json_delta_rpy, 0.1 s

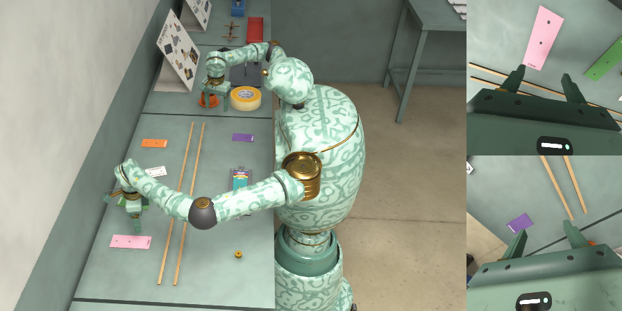R 398 -370 162, 0 -1 -100, 94 -34 0, 73. L 612 224 89, -2 0 -100, 18 -98 0, 73. Base. Camera 246 1274 1251, 4 -77 -64, -100 -6 1

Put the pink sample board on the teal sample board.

{"left": {"position": {"x": 9.1, "y": 6.4, "z": -11.7}, "rotation": {"roll": 0.0, "pitch": 0.0, "yaw": -2.1}}}
